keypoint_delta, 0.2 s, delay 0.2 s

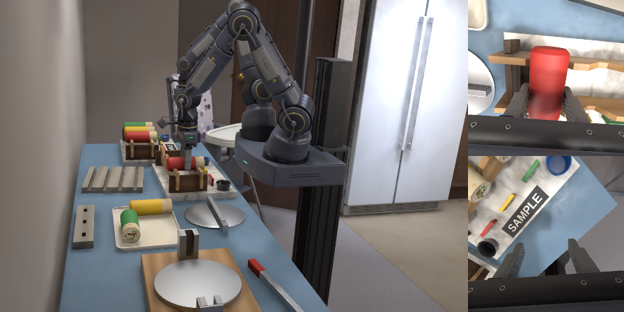R -192 419 1977, 0 100 0, 45 0 89, 65. L -137 485 1494, -1 100 0, -31 0 95, 47. Base. Camera 590, 2 29 96, 100 -6 0

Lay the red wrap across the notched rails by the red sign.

R500500500 L499503501502500495499500504 B500500500
